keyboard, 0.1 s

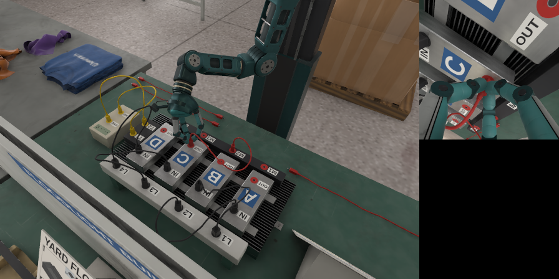R -51 642 587, 17 93 -34, 58 18 80, 2, tips 0 -13 150, 1 1 149, -12 7 150. Base. Camera 769, 2 74 67, 100 -3 0

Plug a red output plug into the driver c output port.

> f1 x2 thumb 1 -11 8 index 4 3 3 middle -12 11 14
